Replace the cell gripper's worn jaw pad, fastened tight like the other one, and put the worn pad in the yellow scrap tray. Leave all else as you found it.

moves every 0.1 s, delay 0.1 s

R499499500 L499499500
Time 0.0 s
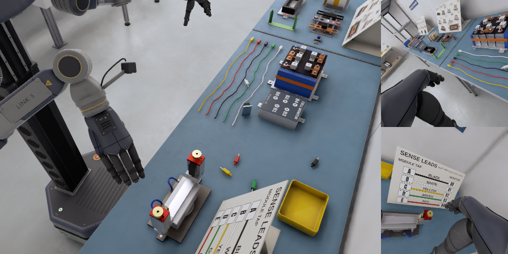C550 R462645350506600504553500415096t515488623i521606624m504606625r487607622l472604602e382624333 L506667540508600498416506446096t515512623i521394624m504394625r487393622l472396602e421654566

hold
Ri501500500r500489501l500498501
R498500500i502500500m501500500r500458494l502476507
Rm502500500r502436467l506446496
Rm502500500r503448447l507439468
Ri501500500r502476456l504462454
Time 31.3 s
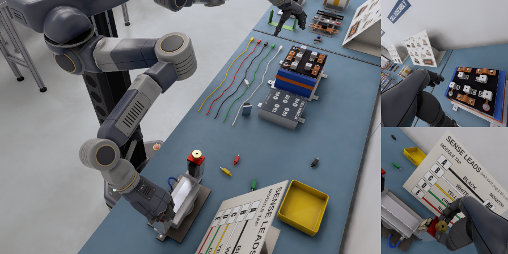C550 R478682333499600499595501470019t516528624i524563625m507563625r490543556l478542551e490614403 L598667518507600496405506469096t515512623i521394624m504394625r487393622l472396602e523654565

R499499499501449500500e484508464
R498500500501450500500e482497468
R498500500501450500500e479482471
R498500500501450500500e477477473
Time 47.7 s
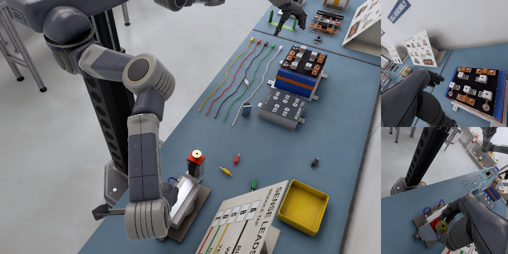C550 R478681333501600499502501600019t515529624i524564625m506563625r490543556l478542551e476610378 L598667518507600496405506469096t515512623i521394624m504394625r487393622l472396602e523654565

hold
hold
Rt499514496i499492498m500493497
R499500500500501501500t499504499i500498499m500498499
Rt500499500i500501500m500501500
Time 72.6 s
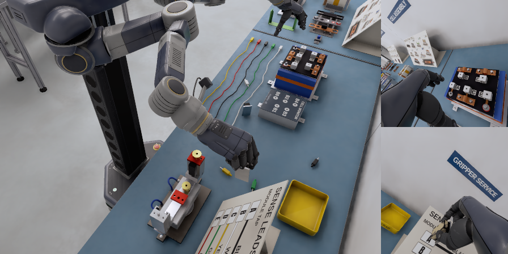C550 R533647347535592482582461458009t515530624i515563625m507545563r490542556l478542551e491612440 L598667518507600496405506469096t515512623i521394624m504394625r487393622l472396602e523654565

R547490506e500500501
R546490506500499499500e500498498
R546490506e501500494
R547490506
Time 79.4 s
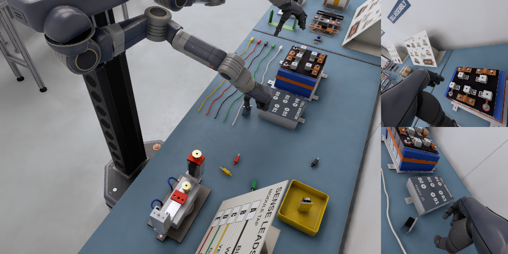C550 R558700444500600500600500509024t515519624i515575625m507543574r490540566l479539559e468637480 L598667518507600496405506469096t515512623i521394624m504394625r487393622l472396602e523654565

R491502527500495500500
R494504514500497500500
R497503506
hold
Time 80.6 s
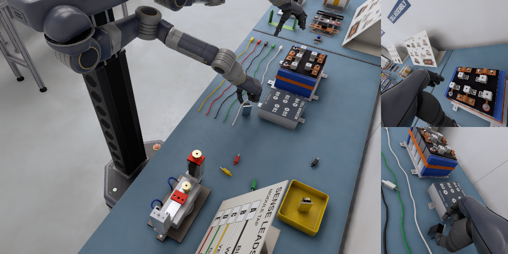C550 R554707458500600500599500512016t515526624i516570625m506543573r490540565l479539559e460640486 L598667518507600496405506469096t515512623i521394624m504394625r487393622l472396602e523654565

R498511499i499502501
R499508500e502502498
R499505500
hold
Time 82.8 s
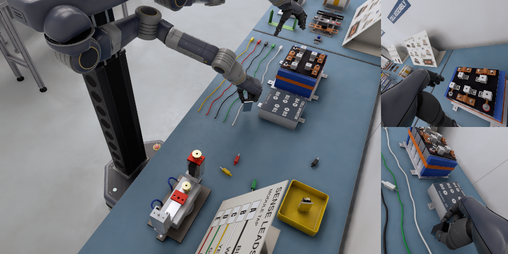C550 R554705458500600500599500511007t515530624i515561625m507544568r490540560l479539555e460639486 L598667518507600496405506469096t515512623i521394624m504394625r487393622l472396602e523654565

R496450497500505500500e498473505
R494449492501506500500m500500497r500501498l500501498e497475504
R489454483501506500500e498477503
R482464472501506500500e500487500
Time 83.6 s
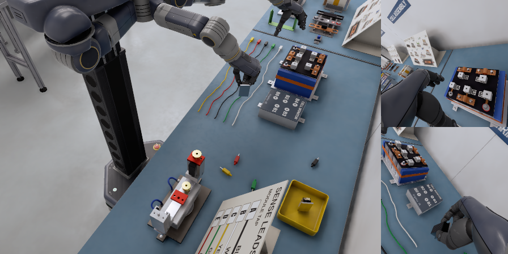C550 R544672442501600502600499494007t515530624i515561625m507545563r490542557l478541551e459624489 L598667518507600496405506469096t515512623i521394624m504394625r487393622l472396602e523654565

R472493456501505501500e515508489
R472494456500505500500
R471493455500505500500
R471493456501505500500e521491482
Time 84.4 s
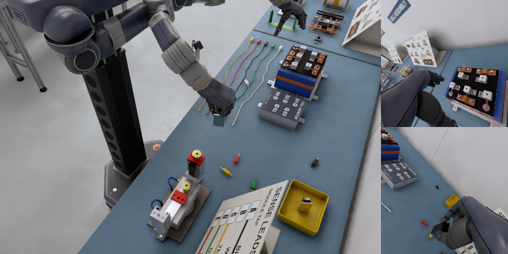C550 R520666402502600504598499479008t515530624i515561625m507545563r490543556l478542551e474622475 L598667518507600496405506469096t515512623i521394624m504394625r487393622l472396602e523653565

R471493456501505500500
R471493456500505500500
R471493456500505500500e520489455
R472493456501506500500e517487453
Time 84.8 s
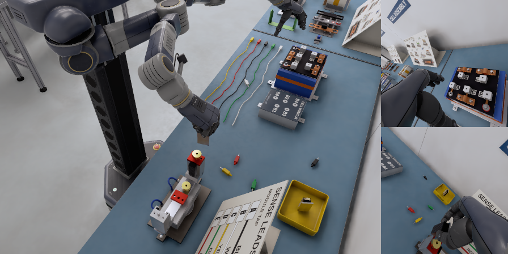C550 R507663382502600505596499471008t515530624i515561625m507545563r490543556l478542551e486620459 L598667518507600496405506469096t515512623i521394624m504394625r487393622l472396602e523654565

R472493456501506501500e514490451
R471493456500505500500e511493450
R471493456500505500500e506493447
R471493456500505500500e502493448
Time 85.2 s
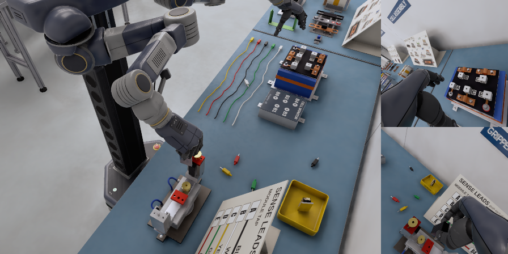C550 R496660363502600506593500463008t515530624i515561625m507545563r490543556l478542551e493615436 L598667518507600496405506469096t515512623i521394624m504394625r487393622l472396602e523654565

R471496457500505500500e498495449
R472501458501506499500e496498453
R479512467500506499500e495505464
R488527483500505500500e499514484
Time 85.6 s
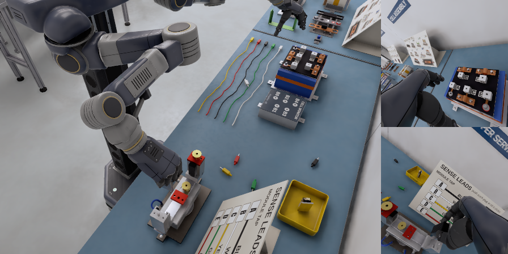C550 R483659343503600507590500455008t515530624i515561625m507545563r490543556l478542551e492613413 L598667518507600496405506469096t515512623i521394624m504394625r487393622l472396602e523654565

R496531496500504500500e501515497
R499523501
R499515501
R498512500
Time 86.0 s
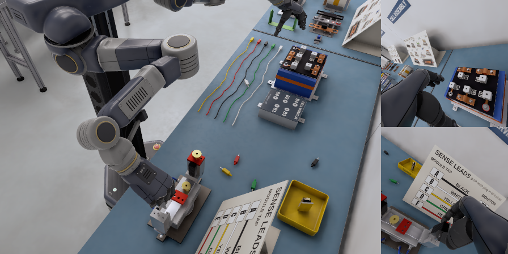C550 R481670339504600507587500451008t515530624i515561625m507545563r490543556l478542551e492618409 L598667518507600496405506469096t515512623i521394624m504394625r487393622l472396602e523654565

R498508500
R498503500
hold
hold
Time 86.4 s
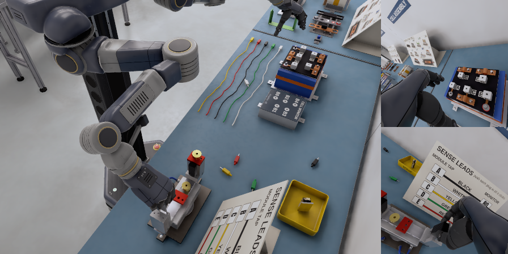C550 R481674339504600507587500451008t515530624i515561625m507545563r490543556l478542551e492621409 L598667518507600496405506469096t515512623i521394624m504394625r487393622l472396602e523654565

hold
hold
R499501500
hold
hold
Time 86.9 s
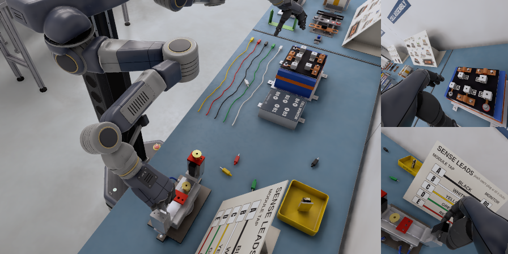C550 R481674339504600507587500451008t515530624i515561625m507545563r490543556l478542551e492621409 L598667518507600496405506469096t515512623i521394624m504394625r487393622l472396602e523654565

hold
R498500499501499499500
R498501498502498497500
R499502498
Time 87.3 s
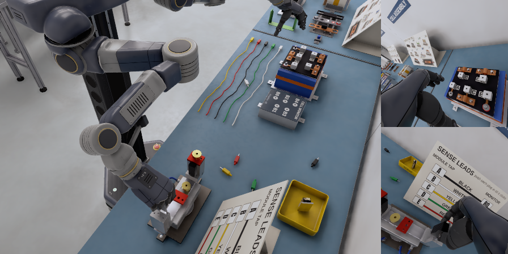C550 R481675339505600508587500451008t515530624i515561625m507545563r490543556l478542551e492621409 L598667518507600496405506469096t515512623i521394624m504394625r487393622l472396602e523654565

R499502499
R498502500
R498502500
R498502500
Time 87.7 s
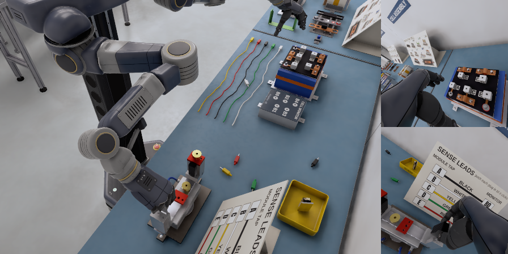C550 R481676338506599509588499452008t515530624i515561625m507545563r490543556l478542551e492621407 L598667518507600496405506469096t515512623i521394624m504394625r487393622l472396602e523654565

R498501499499500501500
R499502500498500501500
R499502501497500501500
R499501502497500502500
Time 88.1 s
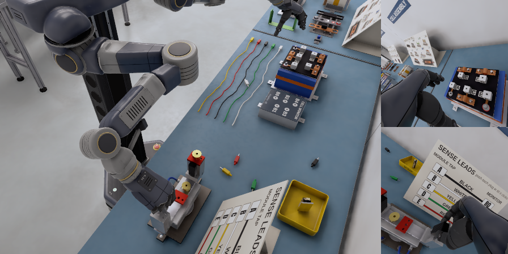C550 R481677338505600507588499452008t515530624i515561625m507545563r490543556l478542551e492622408 L598667518507600496405506469096t515512623i521394624m504394625r487393622l472396602e523654565

R500501502497500502500
hold
hold
hold
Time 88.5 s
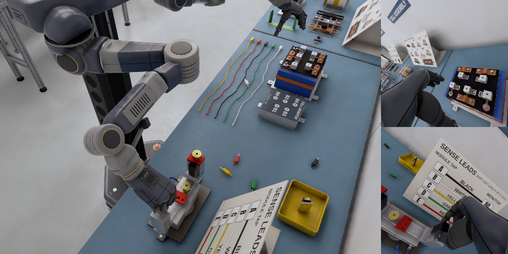C550 R481677339503600503588499452008t515530624i515561625m507545563r490543556l478542551e493623411 L598667518507600496405506469096t515512623i521394624m504394625r487393622l472396602e523654565

R498503500499500500500
R499507501498500501500e501502505
R500511502497500501500
R500513502498500501500
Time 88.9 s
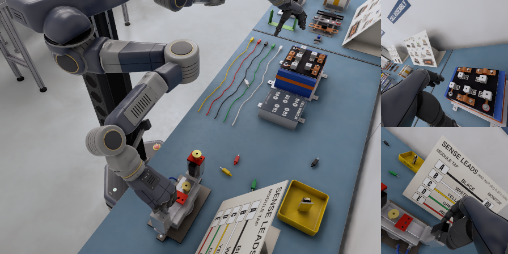C550 R481680339502600501588499452008t515530624i515561625m507545563r490543556l478542551e493624412 L598667518507600496405506469096t515512623i521394624m504394625r487393622l472396602e523654565

R498515501
R499516500
R499515499
R499512500499500500500
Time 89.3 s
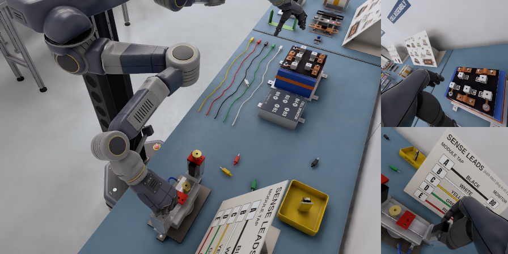C550 R482687339501600500588499452008t515530624i515561625m507545563r490543556l478542551e493628413 L598667518507600496405506469096t515512623i521394624m504394625r487393622l472396602e523654565

R498508500e500502501
R498506500
hold
hold
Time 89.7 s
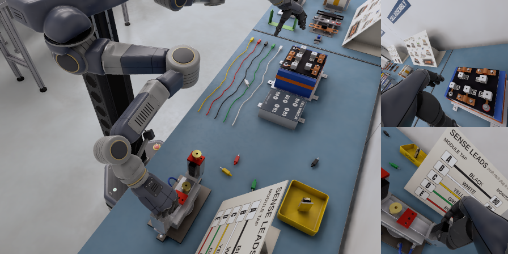C550 R482690339501600499588499452007t515530624i515561625m507545563r490543556l478542551e493630413 L598667518507600496405506469096t515512623i521394624m504394625r487393622l472396602e523654565

hold
Rt501516495i503484494
R498500500500499500500t500506499i501494499
Rt500499500i500501500
R499500500t500498500i500502500
R501500504501501500500t500497500i499503500
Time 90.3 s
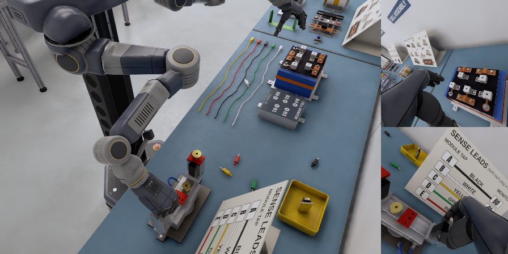C550 R481690339501600499588499453009t515529625i515562626m507545563r490543556l478542551e493630413 L598667518507600496405506469096t515512623i521394624m504394625r487393622l472396602e523654565

R503499509501502500500t500496500i500504500
R506497515500502500500t500489500i500512500m500499505r500498503l501498502
R509498520500502500500t500487500i500514500m500499504r500499503l500499503
R512500524m500498508r500498506l501498506e501496530
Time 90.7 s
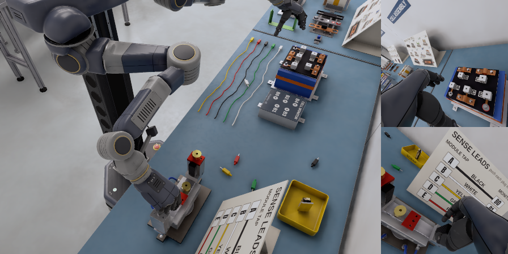C550 R483690343500600500587499451017t515524625i515568626m507544564r490543556l478541552e494630419 L598667518507600496405506469096t515512623i521394624m504394625r487393622l472396602e523654565

R513502525m499500506r500499503e500497532
R510503519m499500506r500500502l500500503e499499525
R505502511r500498503l500500502e499500515
R502500505m500500502e499499506
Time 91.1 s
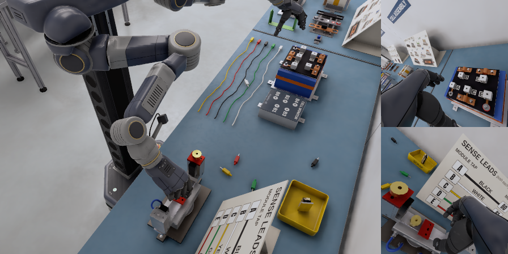C550 R489690353500600500587500450032t515514625i515579626m506543572r490541561l478539557e494629432 L598667518507600496405506469096t515512623i521394624m504394625r487393622l472396602e523654565

Rr500499503
Rr500500502l501500501
hold
hold
R498500500t500498500i501504500m500500504r500501501
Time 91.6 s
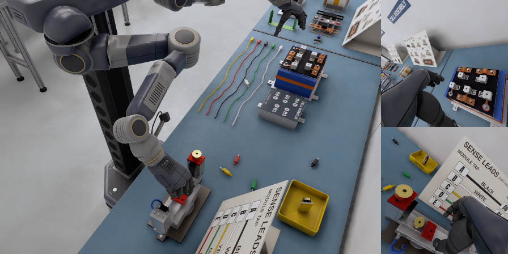C550 R490690355500600500587500450032t515514625i515579626m506543574r490540565l479539559e493628433 L598667518507600496405506469096t515512623i521394624m504394625r487393622l472396602e523654565

Rt500490501i503513501m499505523
Rt500481500i505520500m499522542
Rt500478499i506519499m500555545
Rt500484498i506514498m501553528
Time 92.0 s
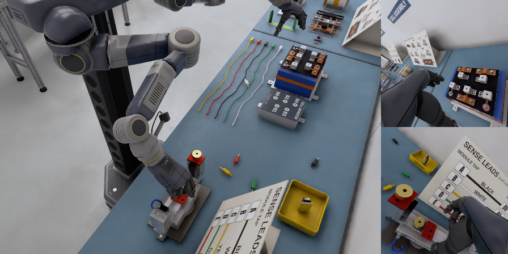C550 R490691355500600500587500450060t515500625i519596627m505554608r490540566l479539559e493628433 L598667518507600496405506469096t515512623i521394624m504394625r487393622l472396602e523654565

Rm501541508
Rm501518500
hold
Rt500507501i500497500m500496500
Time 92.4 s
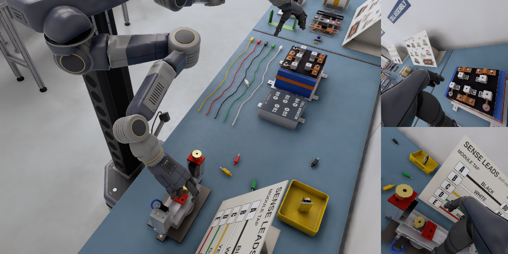C550 R490691355500600500587500450096t515488623i523604625m506605625r490540566l479539559e494629433 L598667518507600496405506469096t515512623i521394624m504394625r487393622l472396602e523654565

R499504500t500516501i500489500m500488499
R499508500500499500500t500515501i500490500m500489500
R500512501t500512500i500493499m500488500
R500515501500499500500i501491499m500488500
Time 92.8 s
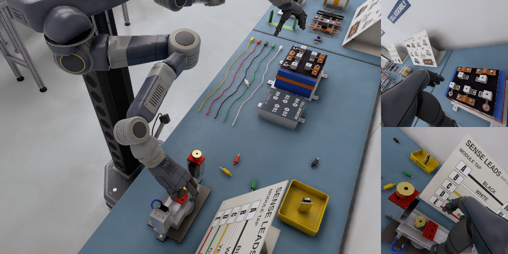C550 R490693355500600500587500451075t515503624i523593626m506595625r490540566l479539559e493630433 L598667518507600496405506469096t515512623i521394624m504394625r487393622l472396602e523654565

R499515501500499500500i500495500m500493500
R499515502t500508500m500499500r500500499e499506499
R499513501500499500500t500503500i500498500m500498500r499500500
R499510500t500505500i500497500m500497500r500500499
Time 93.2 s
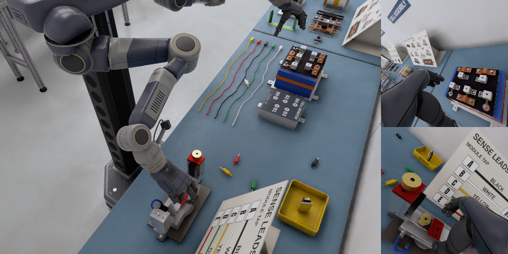C550 R490700355500600500588500452061t515510624i523587625m506587625r490540566l479539559e493633433 L598667518507600496405506469096t515512623i521394624m504394625r487393622l472396602e523654565

R499509500t501511499i500492500m500491499r500500498l500500498
R499508500t500501500i500499500m500499500r501500500l500500501
R498508500t500497500i500499500m500500501r500500501
R498507500m500502501l500500501
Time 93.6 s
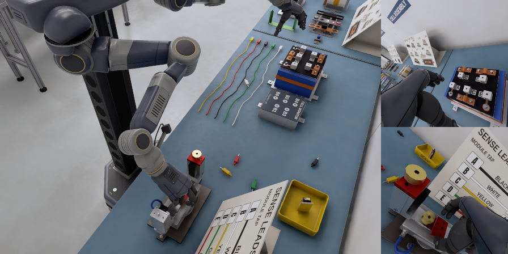C550 R490704355500600500588500452050t515516624i523582625m506581625r490540565l479539559e493636433 L598667518507600496405506469096t515512623i521394624m504394625r487393622l472396602e523654565

R499504500
hold
hold
Rt500504500i500497500m500496499
Rt500506500i500495500m500494499
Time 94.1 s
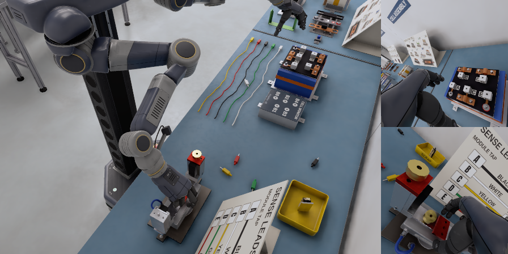C550 R490706356500600500588500452056t515511624i524583625m506583626r490540566l479539559e493637433 L598667518507600496405506469096t515512623i521394624m504394625r487393622l472396602e523654565

hold
Rt500504500i500495500m500495500
Rt500504500i500495500m500496500
Ri500495500m500496500
